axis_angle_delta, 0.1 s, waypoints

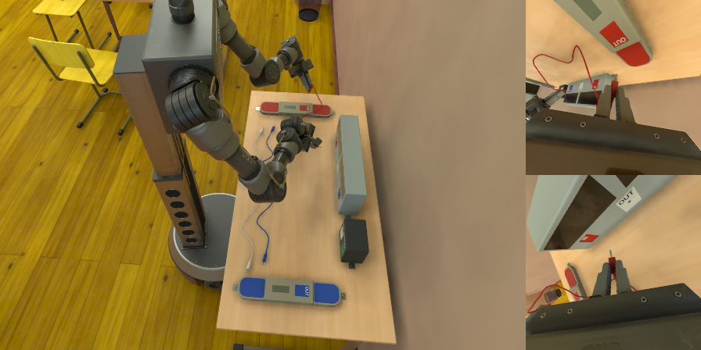R 486 44 121, 53 25 -81, -36 -80 -48, 10. L 515 382 147, 39 -62 -68, 85 52 2, 10. Base. Camera 198 -904 1248, 4 58 -81, 100 -7 0

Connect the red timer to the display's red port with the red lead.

right position: 2.9 4.6 -2.5; rotation: -0.14 -0.43 0.89 9.0; gripper: 0.0
left position: -1.1 -0.1 -2.7; rotation: -0.89 -0.43 0.14 7.0; gripper: 0.0
base: 0.0 0.0 0.0
